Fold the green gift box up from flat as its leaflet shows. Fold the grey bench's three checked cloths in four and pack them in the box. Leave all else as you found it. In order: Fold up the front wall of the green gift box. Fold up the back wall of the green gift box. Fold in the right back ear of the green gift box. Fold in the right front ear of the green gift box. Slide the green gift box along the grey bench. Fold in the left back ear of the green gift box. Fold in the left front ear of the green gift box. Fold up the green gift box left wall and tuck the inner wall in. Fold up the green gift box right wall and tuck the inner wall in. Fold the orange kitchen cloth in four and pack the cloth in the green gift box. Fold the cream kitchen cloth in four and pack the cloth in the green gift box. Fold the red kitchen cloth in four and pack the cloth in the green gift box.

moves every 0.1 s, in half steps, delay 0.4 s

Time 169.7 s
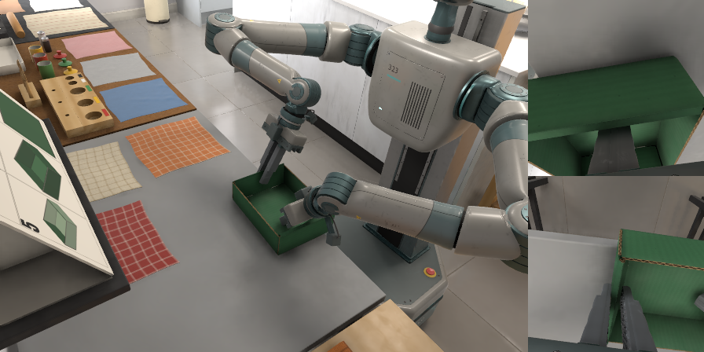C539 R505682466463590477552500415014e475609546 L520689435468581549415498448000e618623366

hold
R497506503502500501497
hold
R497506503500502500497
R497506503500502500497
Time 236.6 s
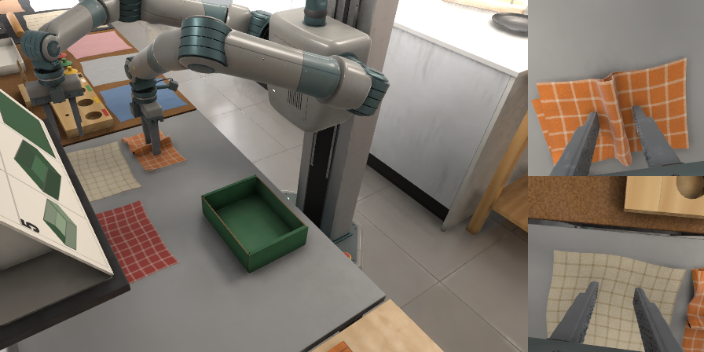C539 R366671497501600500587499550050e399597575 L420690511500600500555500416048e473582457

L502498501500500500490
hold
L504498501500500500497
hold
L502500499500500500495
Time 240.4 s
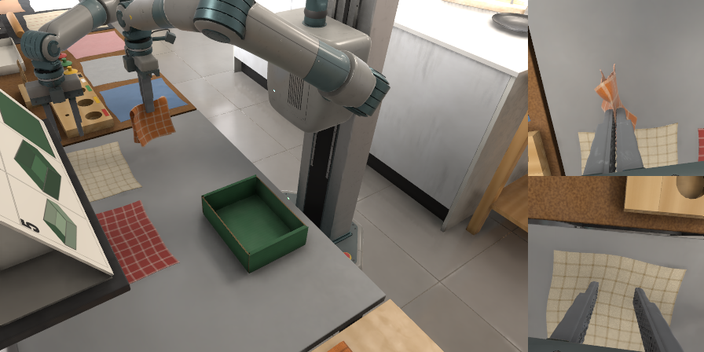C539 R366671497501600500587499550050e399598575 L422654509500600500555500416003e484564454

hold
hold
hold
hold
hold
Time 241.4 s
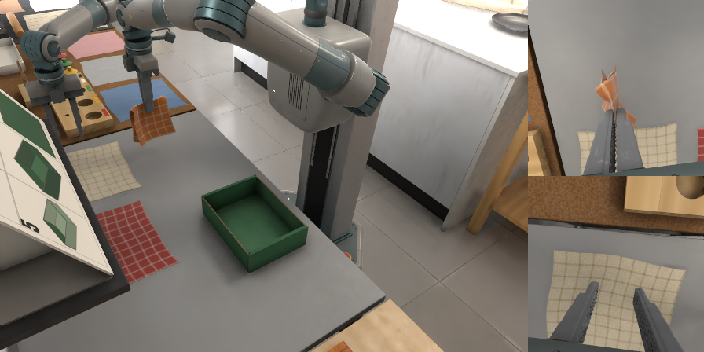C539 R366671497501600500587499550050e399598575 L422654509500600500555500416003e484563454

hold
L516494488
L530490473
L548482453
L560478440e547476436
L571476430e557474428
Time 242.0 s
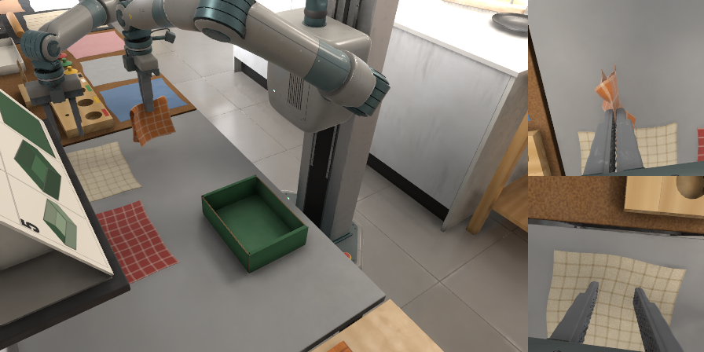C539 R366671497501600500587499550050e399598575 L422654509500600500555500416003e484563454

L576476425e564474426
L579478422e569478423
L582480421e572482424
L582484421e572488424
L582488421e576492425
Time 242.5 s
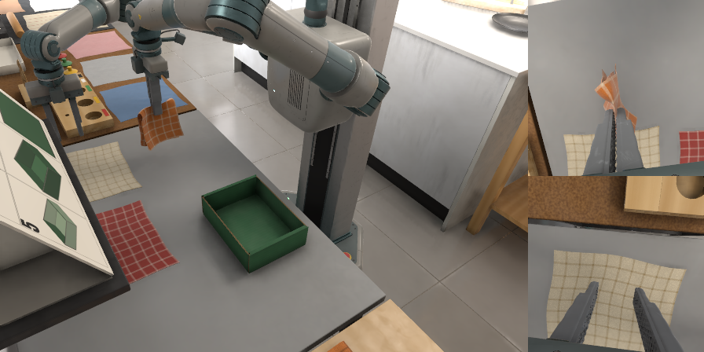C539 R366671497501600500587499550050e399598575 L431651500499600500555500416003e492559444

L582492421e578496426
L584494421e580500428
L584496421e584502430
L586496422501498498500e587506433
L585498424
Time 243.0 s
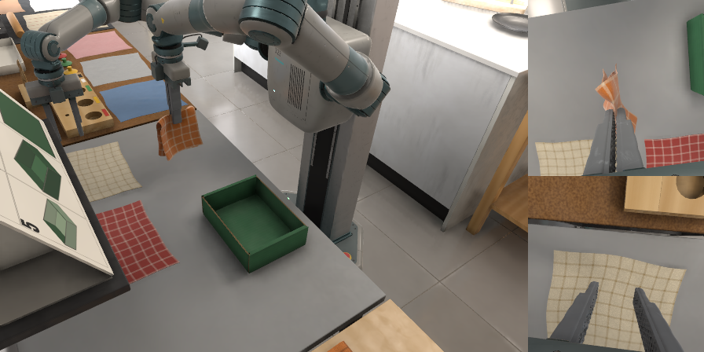C539 R366671497501600500587499550050e399598575 L448647483499600500555500416003e508554428

L587496424
L587496424
L587498424e600522444
L583498423e603524449
L581498423
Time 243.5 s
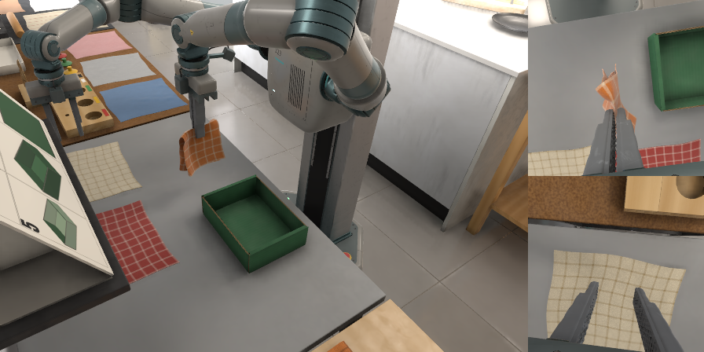C539 R366671497501600500587499550050e399598575 L465646466499600501555501417003e528554413

L578498420
L577498415
L576500411e609550459
L573500406e609554464
L572502404e608558469
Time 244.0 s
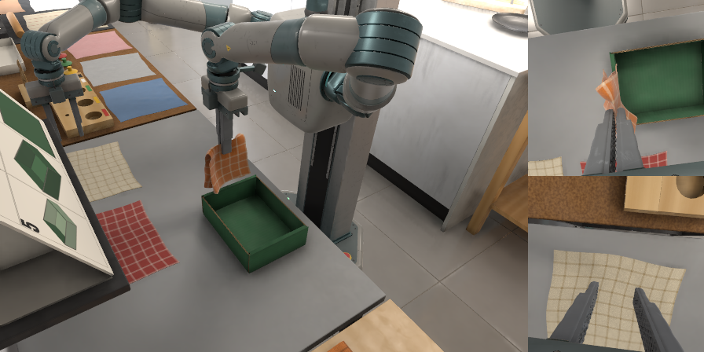C539 R366671497501600500587499550050e399598575 L483646450500600501555501417003e550559401

L570506403e601566474
L561510413
L549516428
L535520449e538560481
L524524467
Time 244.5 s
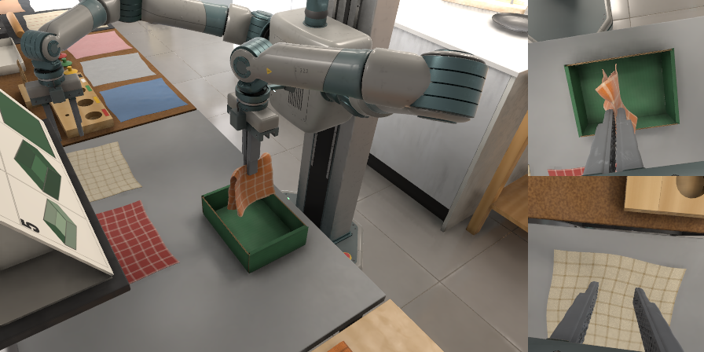C539 R366671497501600500587499550050e399598575 L499646430500600501555501417003e575570392

L514526481
L507524489
L503514497
L502506501
hold
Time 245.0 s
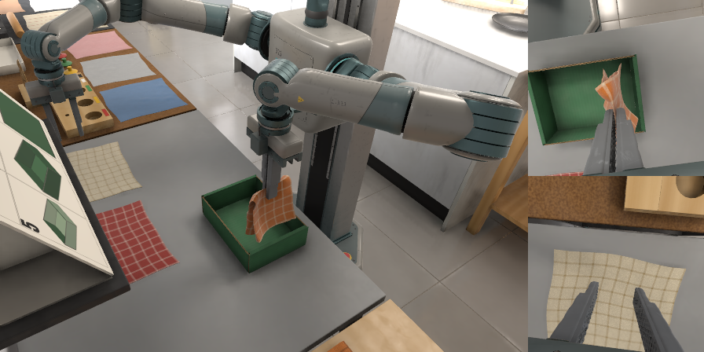C539 R366671497501600500587499550050e399598575 L509650416500600501555501417003e589584387

hold
hold
hold
hold
L499498504
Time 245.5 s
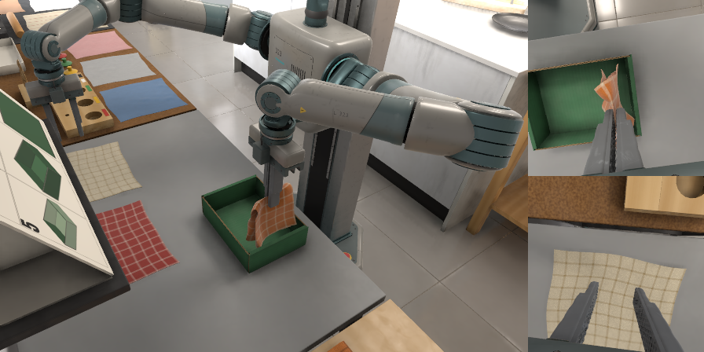C539 R366671497501600500587499550050e399598575 L510654414500600500555500417003e590586387

L498498506
hold
hold
hold
hold
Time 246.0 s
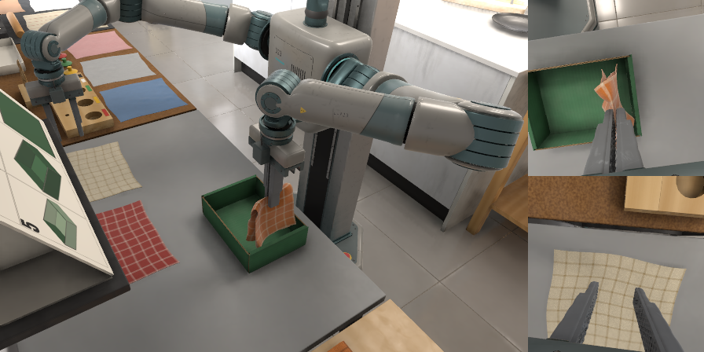C539 R366671497501600500587499550050e399598575 L510654414500600500555500417003e590586387

L499506502
L499514504
L496524507
L494532509
L493538511496500499500
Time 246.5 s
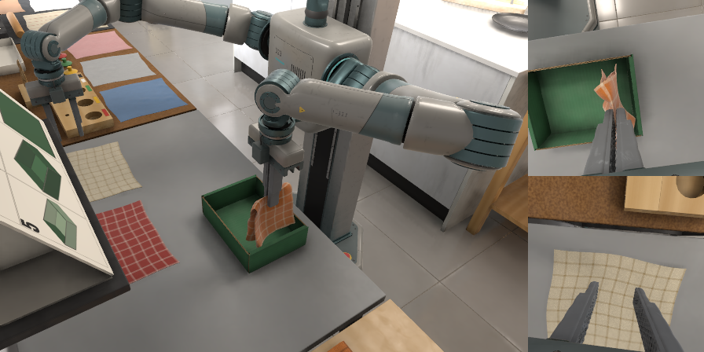C539 R366671497501600500587499550050e399598575 L509654414500600500555500417003e590586387

L492542512494500498500
L492542514491500495500
L491540516488500492500
L488536522486500490500
L485532525482500489500e412464505
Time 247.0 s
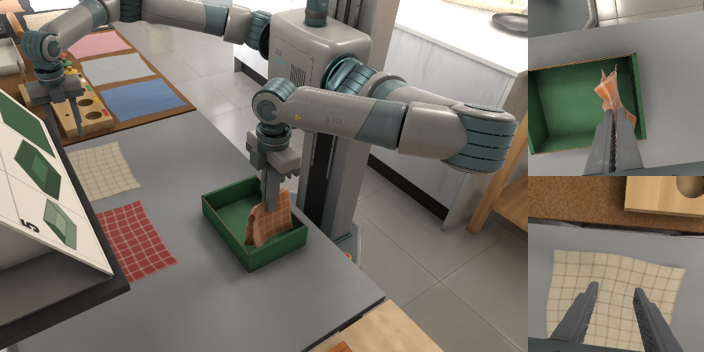C539 R366671497501600500587499550050e399598575 L508659415500600500555500417003e588587386

L484528527480500488500
L486528529480500488500e394476510
L484526529480500488500e390494509
L484526529481500486500e387500511
L482526526481500486500
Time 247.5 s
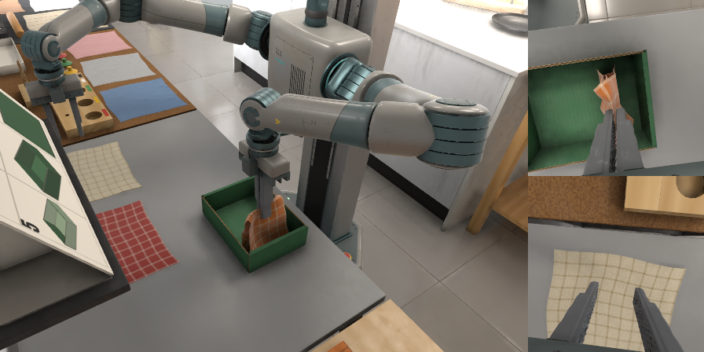C539 R366671497501600500587499550050e399598575 L506668419506599491555489417003e575584385

L482526528481500486500
L482526528479500486500
L484524529479500486500
L484524529478500488500
L484526529480500488500
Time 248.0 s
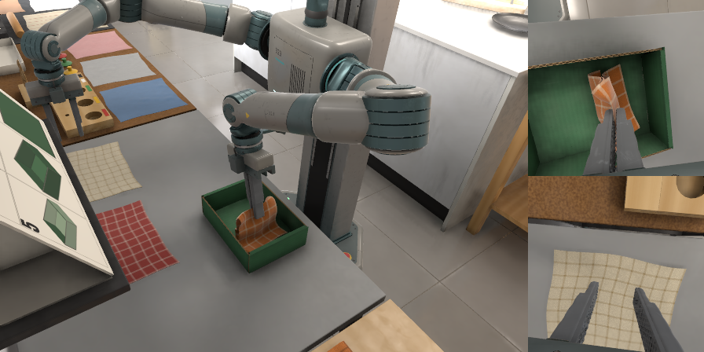C539 R366671497501600500587499550050e399598575 L502674424516596477553472420003e552580388

L484526527480500488500
L487526525481500486500
L487526523481500486500
L488524522482500489500
L488520520486500492500
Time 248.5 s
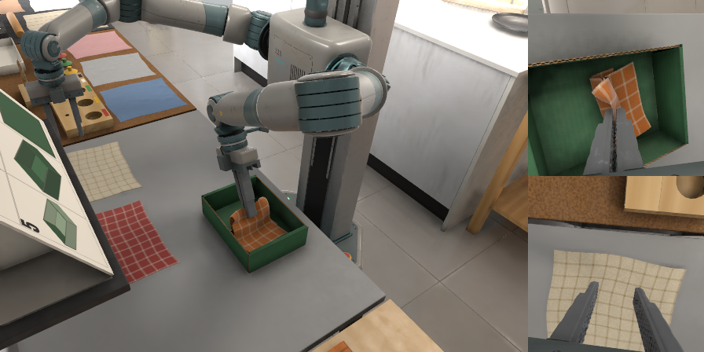C539 R366671497501600500587499550050e399598575 L498680430525589462549455426003e527579396

L491514516489500493500
hold
hold
hold
hold
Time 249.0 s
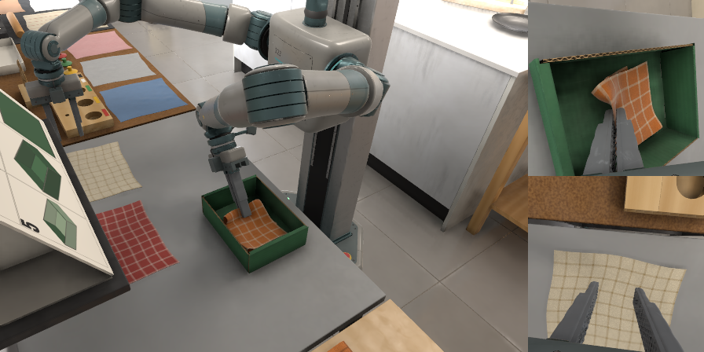C539 R366671497501600500587499550050e399598575 L495686435533581451545441433003e507583407

hold
hold
L502500499
hold
hold
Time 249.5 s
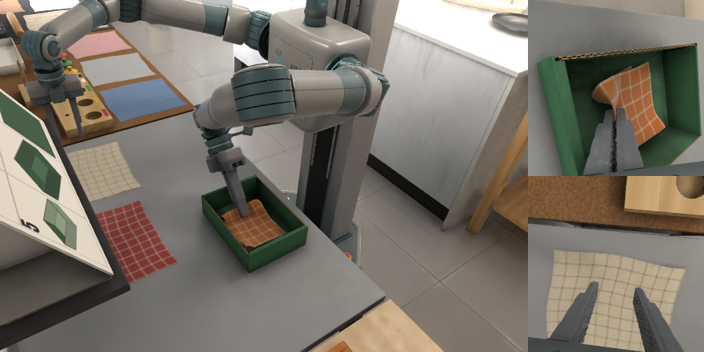C539 R366671497501600500587499550050e399598575 L494687436534579449544439434003e503584409

L502498499
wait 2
L502492501503500503500
L502482501509500506500
L502472501515500512500
L501464502521500514500
L501458504524500517500
L498456506526500518500
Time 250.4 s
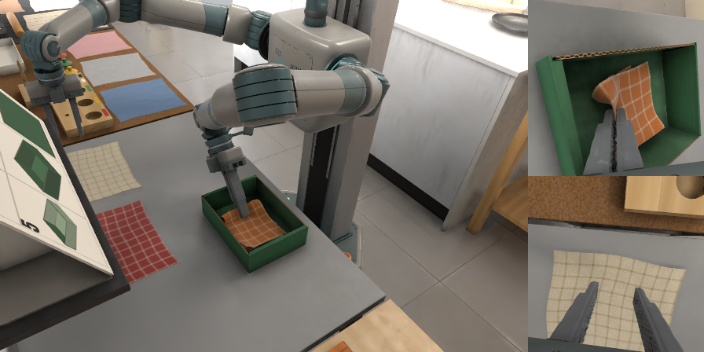C539 R366671497501600500587499550050e399598575 L494686436534580450544440434003e504584409

L496454507528500518500e595478457
L495452511528500518500
L495450511528500520500
L494450513528500520500
L492450512528500520500
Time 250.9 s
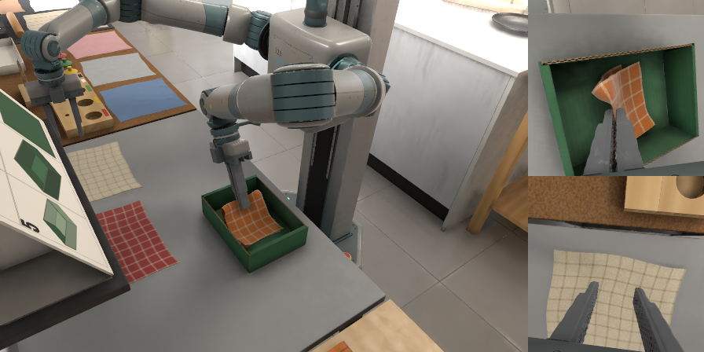C539 R366671497501600500587499550050e399598575 L494678437524590464550456425003e519579401

L492448512528500518500
L492450512526500518500
L494454513525500515500
L494462513519500514500
L495470511516500511500
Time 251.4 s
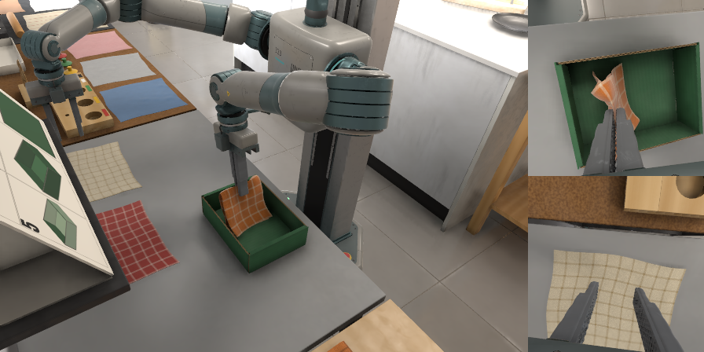C539 R366671497501600500587499550050e399598575 L492668439510598483554480418003e540576393

L498480508
hold
hold
hold
hold
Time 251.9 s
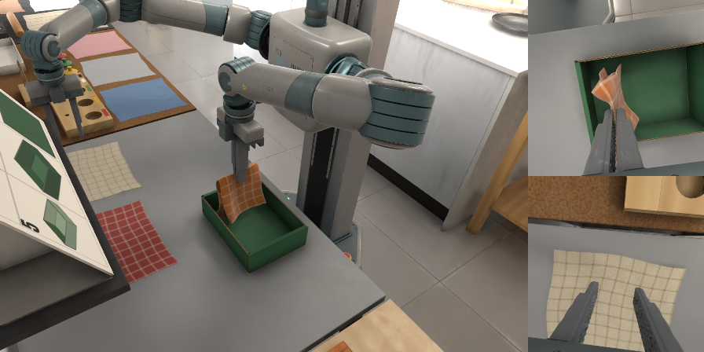C539 R366671497501600500587499550050e399598575 L491660441500600499555499417003e554578388

hold
hold
hold
hold
hold
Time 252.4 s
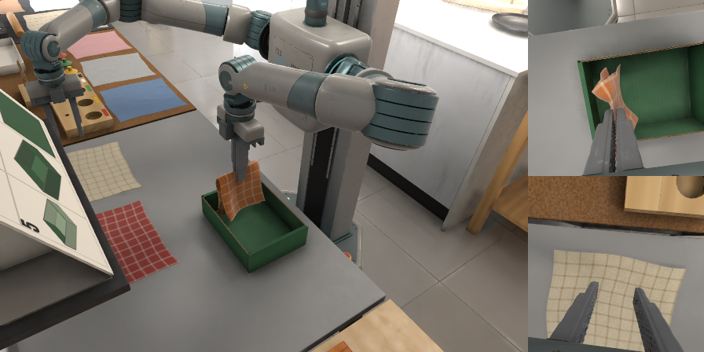C539 R366671497501600500587499550050e399598575 L491659441500600500555500417003e556579388

hold
hold
hold
hold
hold
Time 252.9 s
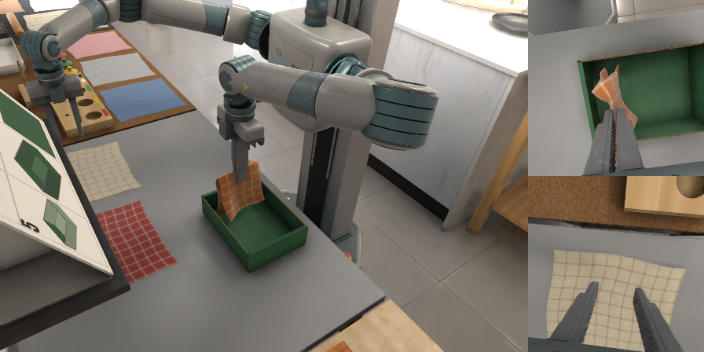C539 R366671497501600500587499550050e399598575 L491659441500600500555500417003e556579388

hold
hold
hold
hold
hold
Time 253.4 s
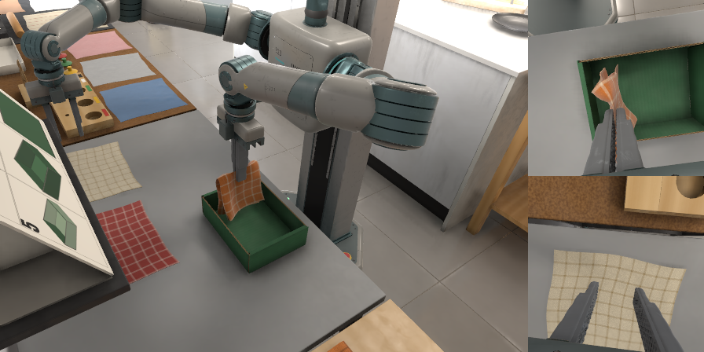C539 R366671497501600500587499550050e399598575 L491659441500600500555500417003e556579388

hold
hold
hold
hold
hold
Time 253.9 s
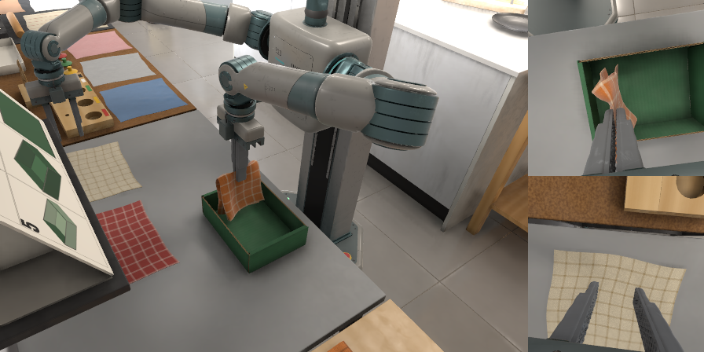C539 R366671497501600500587499550050e399598575 L491659441500600500555500417003e556579388

hold
L498506506505500504500
L495514509509500506500
L495522511514500510500
L498526508517500513500
L502530499521500514500
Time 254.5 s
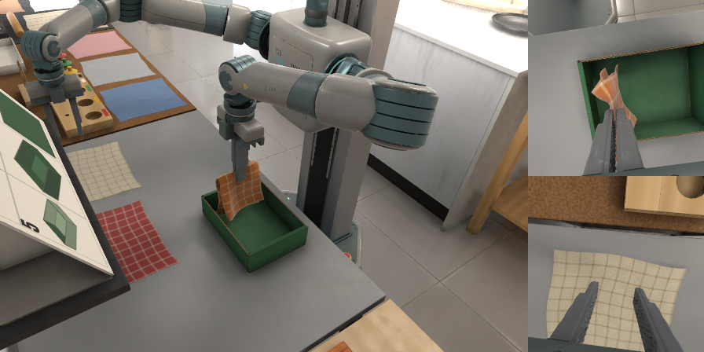C539 R366671497501600500587499550050e399598575 L491659441500600500555500417003e556579388

L509534490523500515500
L515532481521500514500
L518528478519500514500
L519524474517500513500
L520520472516498511500
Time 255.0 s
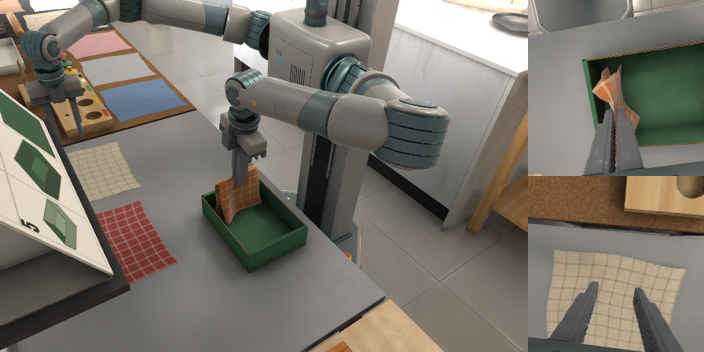C539 R366671497501600500587499550050e399598575 L490664442492599511555513417003e561586385

L521522470516498511500
L520522472516500511500
L522522473516500511500
L519522474516500511500
L519524474514500510500
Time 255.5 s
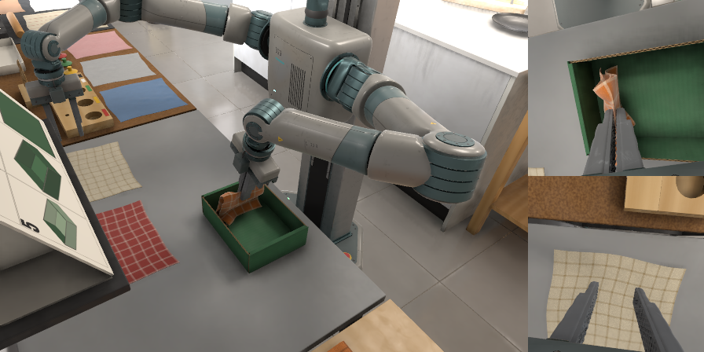C539 R366671497501600500587499550050e399598575 L494671437483595525553530421003e579599381

L519524474514500510500
L519526474512500509500
L519526474514500510500
L518528478514500510500
L517530478514500510500
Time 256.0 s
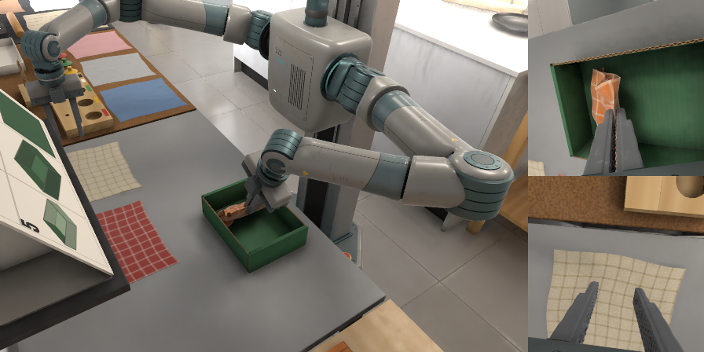C539 R366671497501600500587499550050e399598575 L498676431476590536550543425003e594609382

L514530481512500509500
L513528483511500507500
L509522488509500506500
L509518490
hold
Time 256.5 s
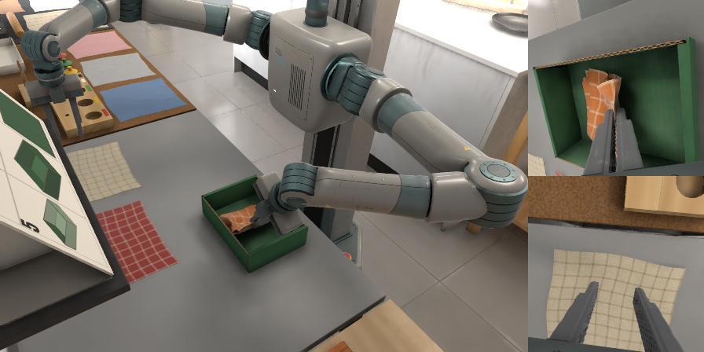C539 R366671497501600500587499550050e399598575 L502682425470584545546554430003e605616385

hold
hold
hold
hold
hold
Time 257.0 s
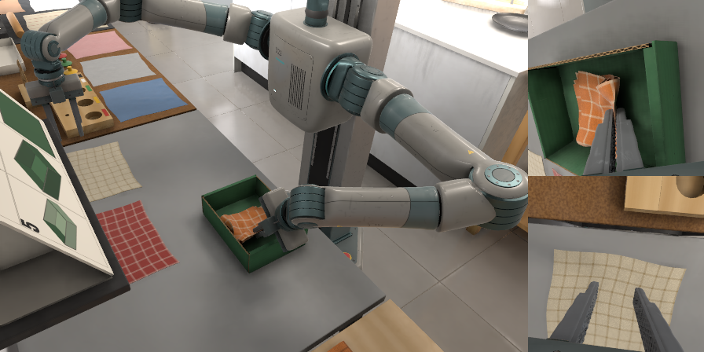C539 R366671497501600500587499550050e399598575 L503687422467581549544559432003e610618387

L499498504
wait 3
L501496502500500500514
L501492502499500498500
L502490501497500497500
L502488499495500496500
L506482493493500496500
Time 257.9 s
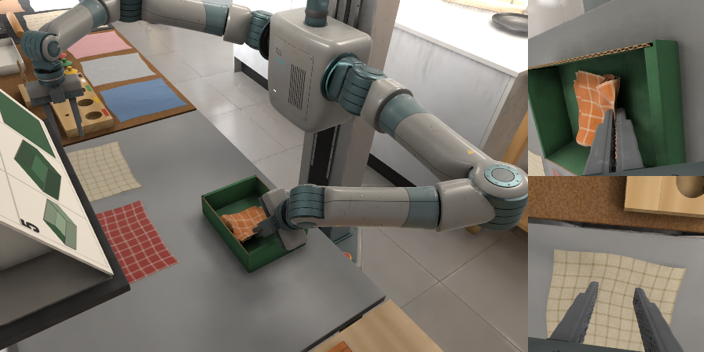C539 R366671497501600500587499550050e399598575 L503687423467581549545559432003e610618387

L511474489491500494500
L515466483488500492500
L518462480486500490500
L517456478484500489500
L517454478482500489500
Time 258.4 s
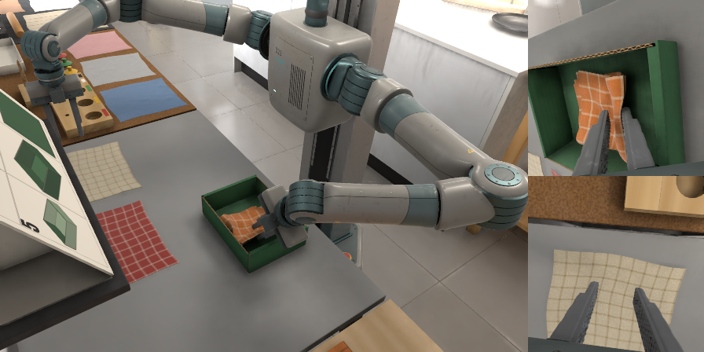C539 R366671497501600500587499550050e399598575 L504685422469583547546556431017e609618387

L513452483479500486500e475468493
L509454488477500485500
L506466493
L502482499491500494500
L502494501
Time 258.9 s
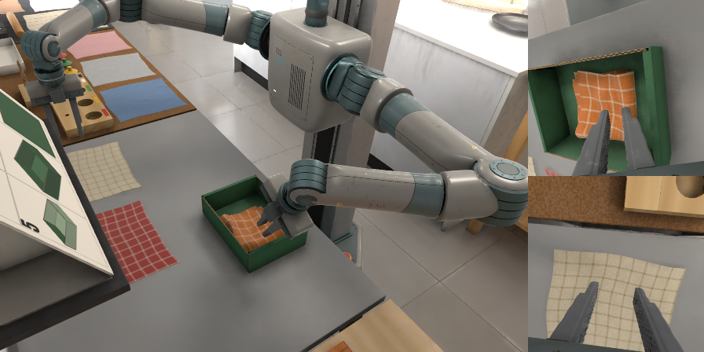C539 R366671497501600500587499550050e399598575 L507677417474589538549546426017e609616387

hold
hold
hold
L495482505493500496506
L490470508488500492513
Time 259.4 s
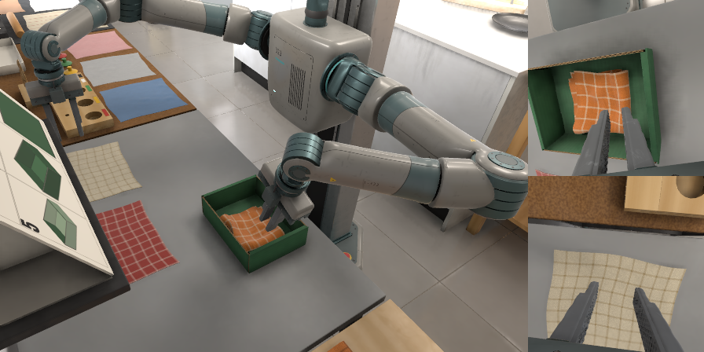C539 R366671497501600500587499550050e399598575 L508671415481594528552534422017e606611386

L478460513480504488500
L469462516478510488503
L451468522480524490500
L436476528485534494500
L421484532488542497500
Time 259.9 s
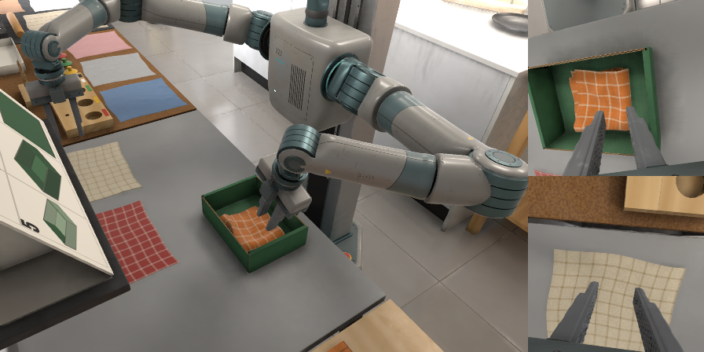C539 R366671497501600500587499550050e399598575 L507668416483596524553530420030e603609385

L412488534488544499504
L401488535488544499500e360454505
L395490536490544499500e358456513
L389490536490544499500
L384492537490544499505
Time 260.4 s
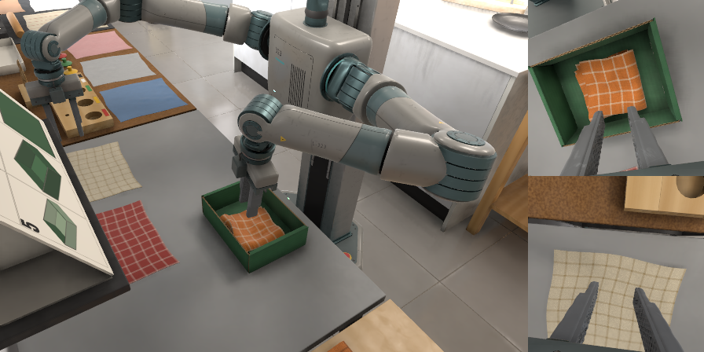C539 R366671497501600500587499550050e399598575 L495663421493599515536516408037e582598382

L382494538489544501500
L380496538489544501500
L380496538489544501500e362486549
L382496538489544501503
L386498539489544501500
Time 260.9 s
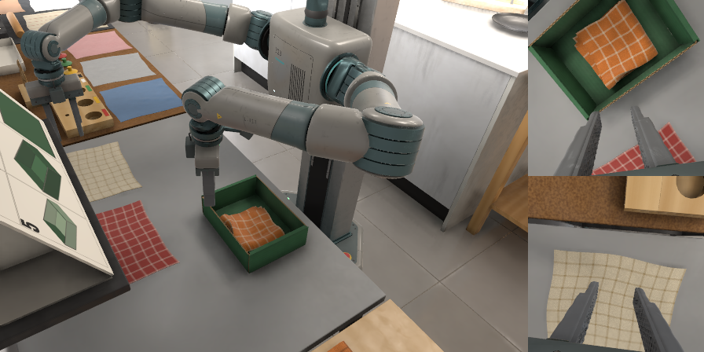C539 R366671497501600500587499550050e399598575 L471661428498600508505508400042e553590385

L389500540493544502500
L391504543496542501500
L391508543499542502500e396518563
L388512544499542502500
L388518544499544502503
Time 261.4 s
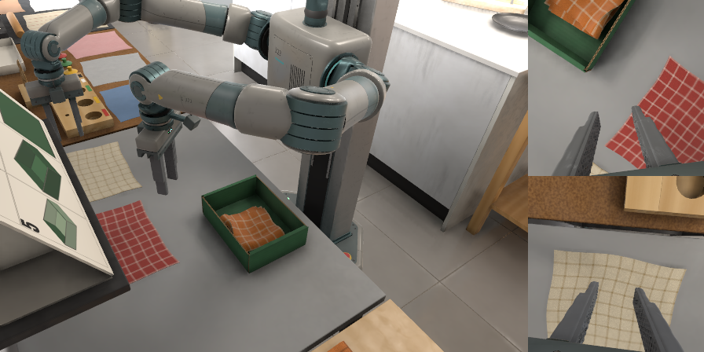C539 R366671497501600500587499550050e399598575 L446661436500600501472501404045e524587395

L388522544499544502500
L388526544499544502500
L388528546499542502500e404544594
L390530547499542504500e406540603
L395530544499540504500
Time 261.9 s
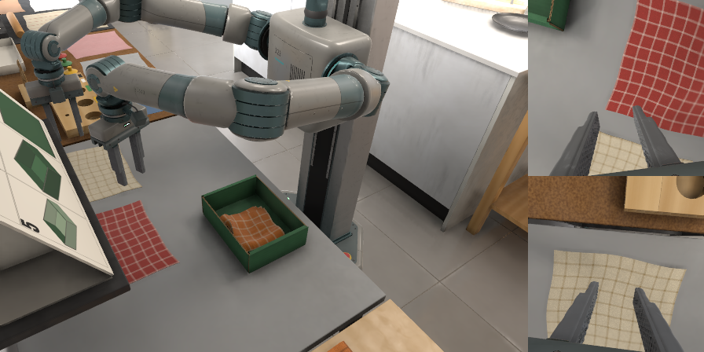C539 R366671497501600500587499550050e399598575 L422664445501600501443501418048e501590408

L404528540499536504500
L421526532499530502500
L439520525499524502500
L463512513
hold
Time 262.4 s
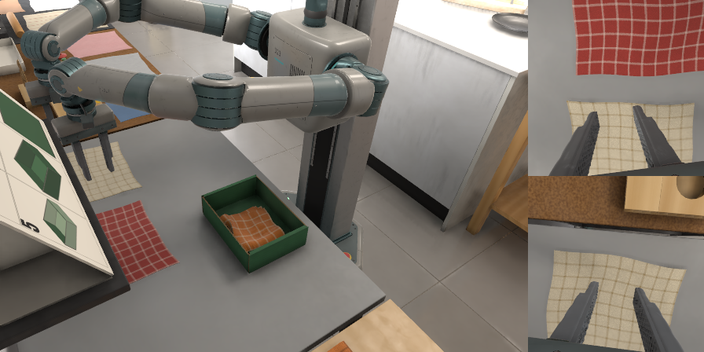C539 R366671497501600500587499550050e399598575 L398670455501600501421501439048e481599428

hold
hold
hold
hold
hold
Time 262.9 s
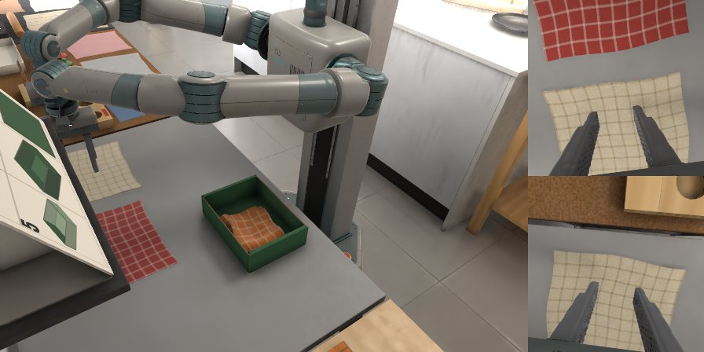C539 R366671497501600500587499550050e399598575 L388674459501600500413501450048e472605444

hold
L507498498
hold
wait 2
R502514501 L504512501500500500503
R502532501 L502528501
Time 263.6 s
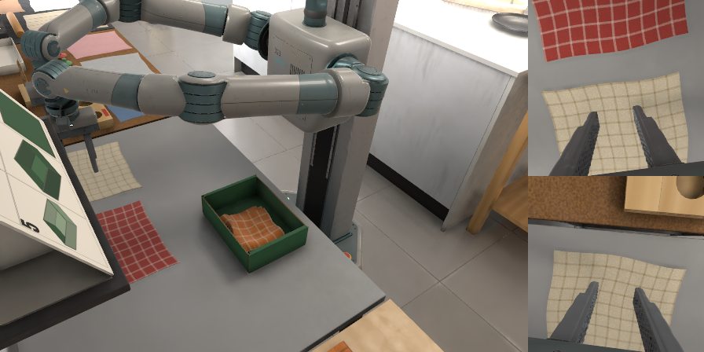C539 R366671497501600500587499550050e399598575 L388674459500600500413501450048e472605444

R501556502 L502550501500502500500
R501570504500502500503 L500560500
R501570504e494536492 L502562501
R501562502 L503554503
R502546501 L504542501
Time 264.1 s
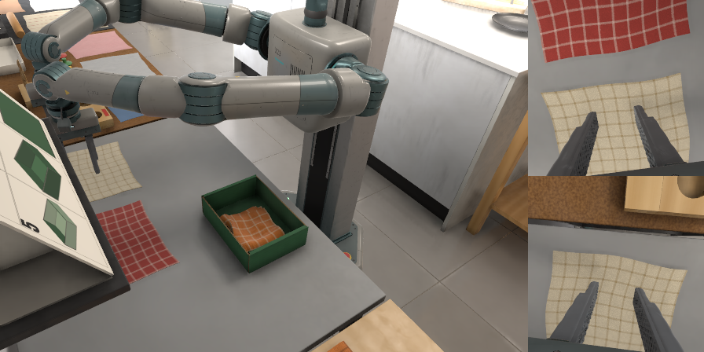C539 R366673497501600500587499550050e399599575 L388676459501600500413501450051e472606443

R504536501 L504532499
R504524501 L504520499e495510509
R502512501 L504512501e495508509
R502504501
hold
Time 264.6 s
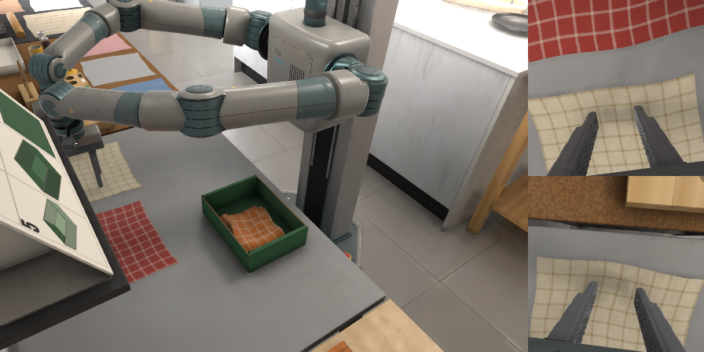C539 R365687498501600500587499549053e398605575 L387688459501600500413501451051e471614443

hold
hold
R504498499501500502497 L502500499500500500497
R504500499 L502500499500500500496
L504502499
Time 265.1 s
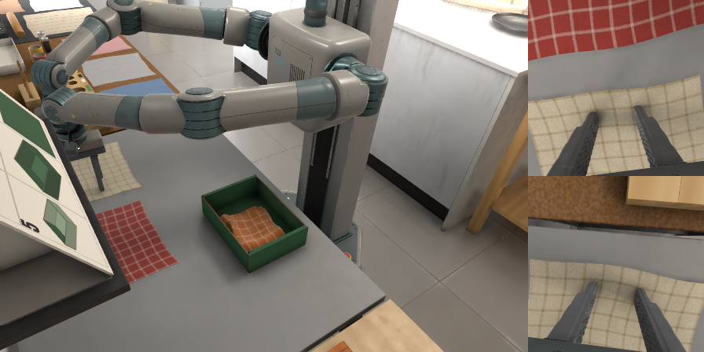C539 R365691498501600500587499549053e398607575 L387691459500600500413500451051e471614443

R502502501500500500500 L504502499500500500503
hold
L504504499
R502502501500500500490 L504504499500500500490
R502502501500500500490 L504504499500500500490
hold
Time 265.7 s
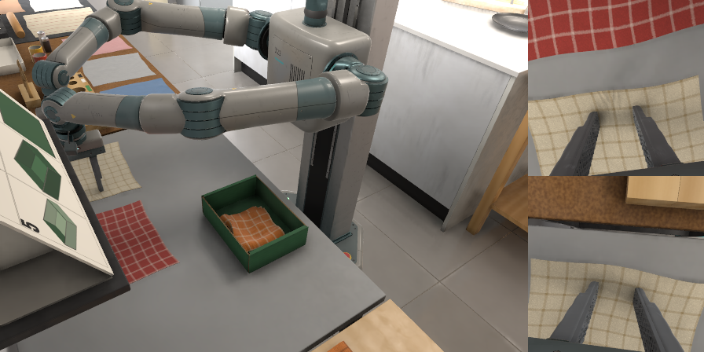C539 R365691498500600500587500549050e398607575 L387691459500600500413500451050e471615443

R502504501500500500503 L502502499
R502504501500500500495 L502502499502500501494
hold
L504504501
hold
